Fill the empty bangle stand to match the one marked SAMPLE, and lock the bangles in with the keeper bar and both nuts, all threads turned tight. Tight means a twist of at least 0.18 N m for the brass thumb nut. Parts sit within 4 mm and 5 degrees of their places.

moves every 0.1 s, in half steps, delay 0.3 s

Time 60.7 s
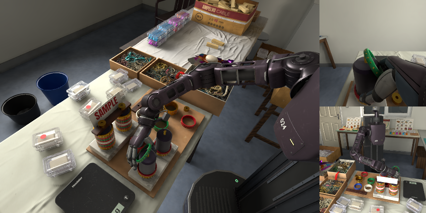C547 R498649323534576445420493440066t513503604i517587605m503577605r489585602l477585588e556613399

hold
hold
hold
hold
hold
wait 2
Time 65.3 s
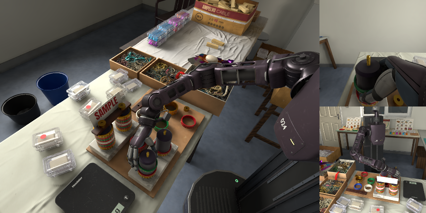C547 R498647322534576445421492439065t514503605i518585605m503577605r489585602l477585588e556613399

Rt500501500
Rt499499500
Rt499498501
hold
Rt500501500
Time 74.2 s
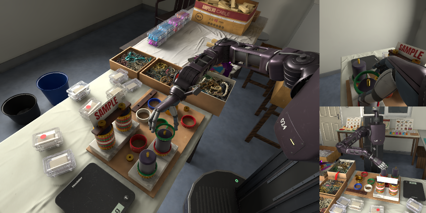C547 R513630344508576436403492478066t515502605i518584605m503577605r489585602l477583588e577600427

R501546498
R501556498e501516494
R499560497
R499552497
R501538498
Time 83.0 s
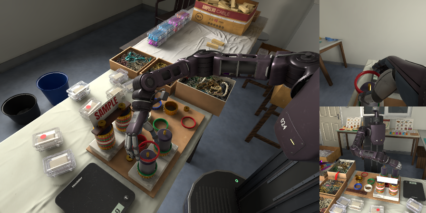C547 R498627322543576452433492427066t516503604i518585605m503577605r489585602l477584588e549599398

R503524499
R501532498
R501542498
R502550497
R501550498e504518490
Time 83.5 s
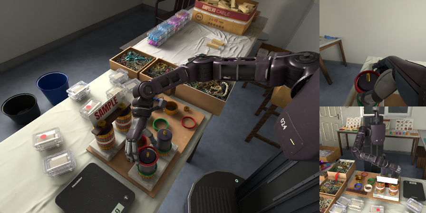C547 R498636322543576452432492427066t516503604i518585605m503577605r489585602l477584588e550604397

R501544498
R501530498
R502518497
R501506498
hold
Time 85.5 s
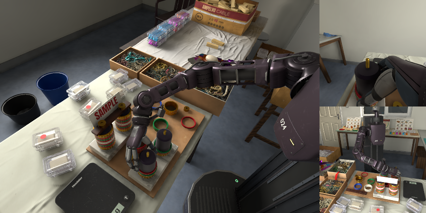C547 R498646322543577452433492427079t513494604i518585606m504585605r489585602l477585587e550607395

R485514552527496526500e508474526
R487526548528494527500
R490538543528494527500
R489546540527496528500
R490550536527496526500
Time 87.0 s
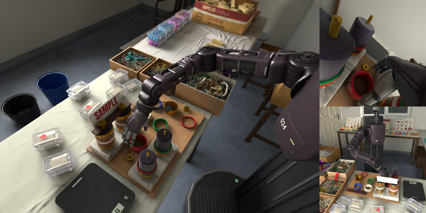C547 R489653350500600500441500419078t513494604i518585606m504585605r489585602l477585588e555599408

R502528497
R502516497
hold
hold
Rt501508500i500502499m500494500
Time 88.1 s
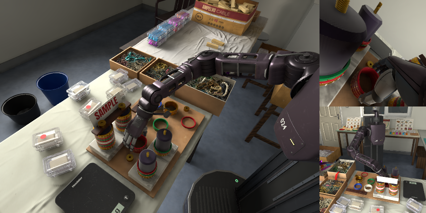C547 R489660349500600500441500419069t514501604i518587605m504579605r489585602l477585588e555603406

Rt500510501m501490499
Rt500511500m501489498
Rt499513500m502489499
hold
hold
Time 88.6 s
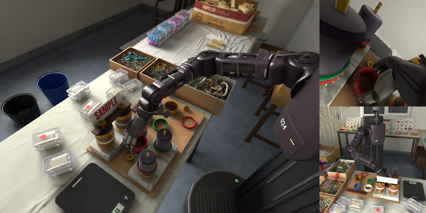C547 R489660349500600500441500419068t516501605i518587605m503577605r489585602l477585588e555603406

R501472498
R504444498e498468515
R508418498e498452522
R515406495
R524404491
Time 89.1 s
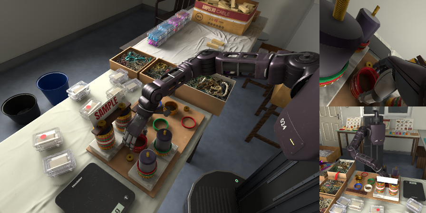C547 R489657349500600500441500419068t516502605i518587605m504577605r489585602l477585588e555602406

R536406487
R550416484
R563426482
R572452478
R573478477
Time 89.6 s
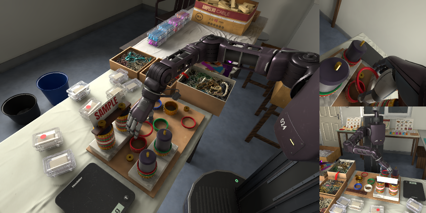C547 R494635348499600500441500419068t516502605i518587605m504577605r489585602l477585588e556590412

R558498482
R541508487
R521508492
R508504495
hold
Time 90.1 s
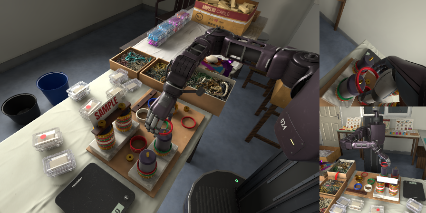C547 R511625343499600500441500419068t516502605i518587605m504577605r489585602l477585588e560585418

hold
R501518498
R501536498e505512503
R501540498
R501532498
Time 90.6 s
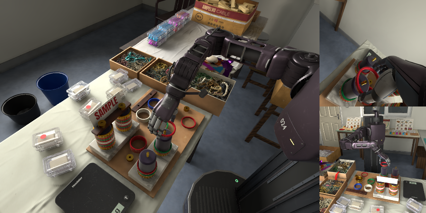C547 R513626343500600500441500419068t516502605i518587605m504577605r489585602l477585588e561586419

R501526498
R501524498
R501536498498500499500
R501544498496500495500
R500532500488500485500
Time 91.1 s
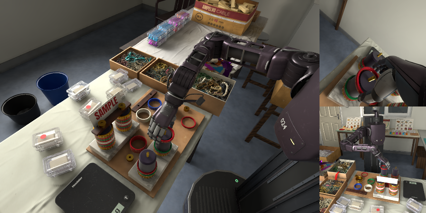C547 R513635343500600500441500419068t516502605i518587605m504577605r489585602l477585588e561589418

R496514502479500478500
R495506504475500473500
R496504502473500472500
R496506502473500472500
R495506501473500472500
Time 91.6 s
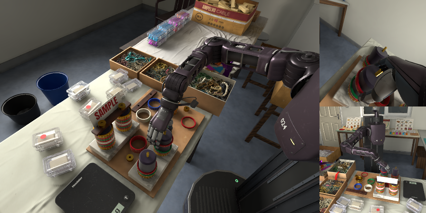C547 R513643343512599489441498419068t516502605i518587605m504577605r489585602l477585588e562594418

R496508502475500473500
R496508502475500473500
R496512502476500474500
R497516501480500479500
R500526500489500487500
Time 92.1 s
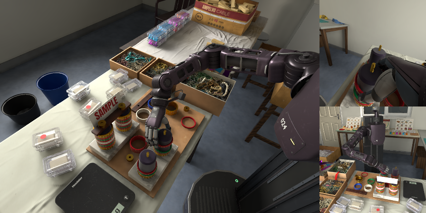C547 R512644343536587466440494420068t516502605i518587605m505577605r489585602l477585588e563600416

R501532498
R501522498
R501508498
hold
hold
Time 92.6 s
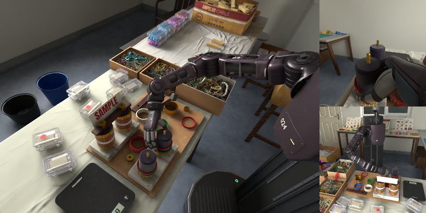C547 R512650343548576456440492421068t516502605i518587605m505577605r489585602l477585588e562607411

Rt498501500m499499500
Rt499500500
Rt500499500i500501500m500501500r500501500l500501500
Rt501498500i500503499m501503500r500504500l500502499
Rt501496500i500504499m501505500r500505500l500503498
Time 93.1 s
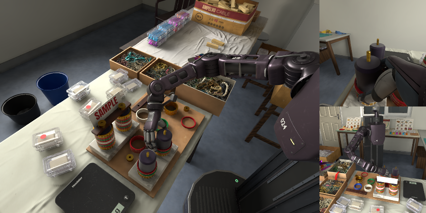C547 R512650343547577456439492421069t515501604i518587605m504578605r489585602l477585588e562608411

Rt499494500i500501500m500505500r500502500l500502499
Rt498495500i500496501r500497500l500499500
R500494500t498498500i500494502m499502500r500496500l499499501
R496476510502502501500t498500500
R491454523502506501500e504468524
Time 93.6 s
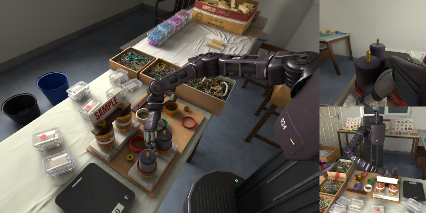C547 R512650343547577456439492421080t515495604i518590604m504584605r489589602l477586587e562608411

R482442545505512503500
R474438566506514506500
R469440577507516507500
R466444578509518505500
R466448578509518505500
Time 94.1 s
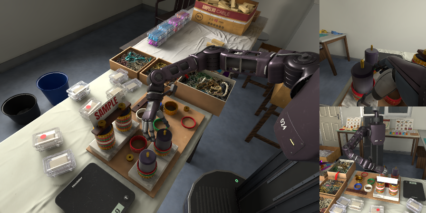C547 R510642349544578456436493423078t513494604i518585606m504585605r489585602l476585588e563602415

R468450579507518507500
R465458584507518507500
R465476584509518505500e502474508
R466510578509518505500
R474548562507514504500
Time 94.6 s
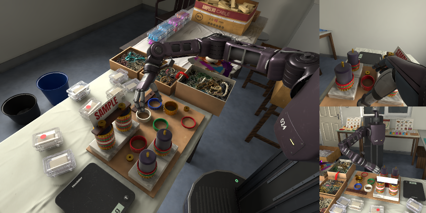C547 R500627372531584455424494435078t513494604i518585606m504585605r489585602l476584588e567593422

R483580539505508503500
R490594520503506502500
R496594507
R501586503
R503568499502500501500
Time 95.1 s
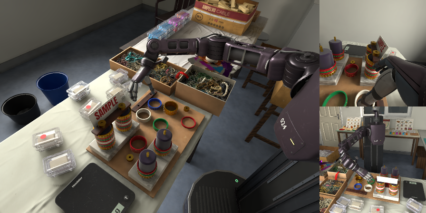C547 R492637389523587456417494445078t513494604i518585606m504585605r489585602l476584588e566594421

R502548497
R502524497
hold
hold
hold
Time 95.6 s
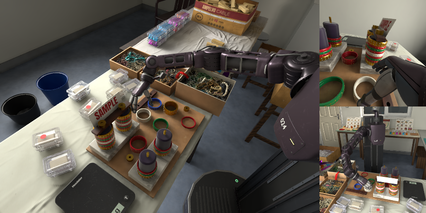C547 R492656389522587456416494446078t513494604i518585606m504585605r489585602l476584588e564603416

hold
R501514498
R501532498
R502536497
R501528498
R501514498
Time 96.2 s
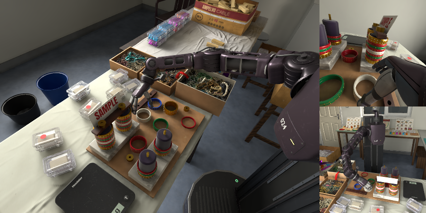C547 R492658390522587456416494446078t513494604i518585606m504585605r489585602l476584588e564604415

hold
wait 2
Rt501509500m500492500
hold
Rt501507500
Rm500497500
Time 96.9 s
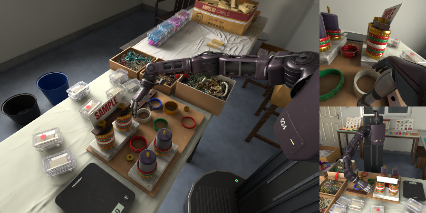C547 R492663390522587456416494446078t513494604i518585606m504585605r489585602l476584588e562607411

Rt501503500m500496500
Rt501505500m499494500
Rt501506500m499493500
Rt501507499m500492499
Rt500508499m501492499
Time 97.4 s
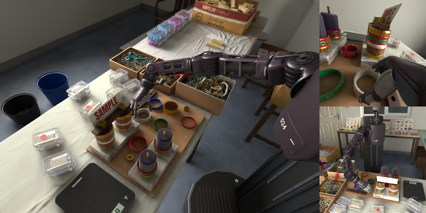C547 R492663390522587456416494446068t514501605i518585606m504578605r489585602l476584588e562607411

Rm501491499
hold
hold
R501470498t497499501m501499500e506480518
R501440498t497498501m501498500
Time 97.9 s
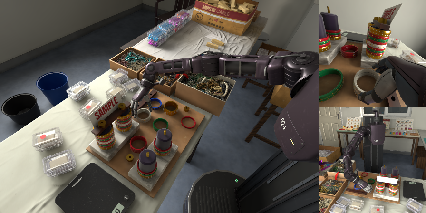C547 R492663390522587456416494446065t516504604i518585606m503577605r489585602l476584588e562607411

R501412498t496498501m501496500
R503400495t498501500m501495500
R503394488t499505500
R505396477t500508500
R507410455e507458519
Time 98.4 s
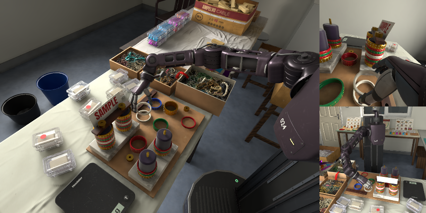C547 R491653390522587457416494446068t513500605i518585606m504577605r489585602l476584588e564602417

R510424434
R510446415
R510464403
R512480397
R514488393
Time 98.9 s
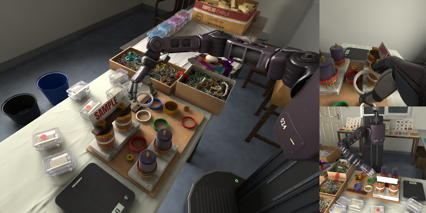C547 R493627379522588457416494446066t513502605i518585606m504577605r489585602l476584588e567591423

R515494392e475492480
R514500393
R514500393
R513502395
R511502401
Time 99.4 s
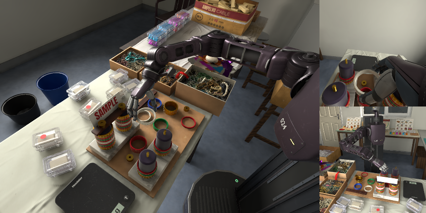C547 R496623352522587457416494446066t513502605i518585606m504577605r489585602l476584588e562589419

R511504409
R511506429e475496468
R508508453
R505506477
R504502490
